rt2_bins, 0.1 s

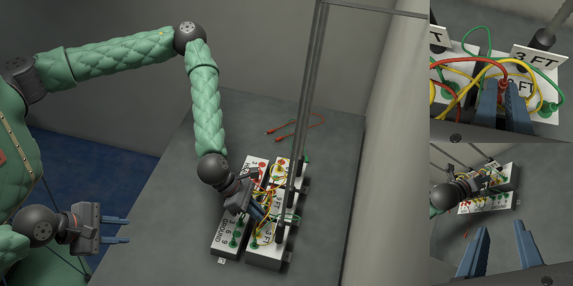R 630 -206 307, 60 58 -55, 31 -81 -50, 31. L 900 96 109, 71 0 -70, -1 -100 0, 11. Base. Camera 1032 -835 1249, -21 71 -68, 95 30 1

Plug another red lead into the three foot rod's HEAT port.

0 128 128 128 128 128 128 184 124 129 127 128 128 128 254 128 128 128
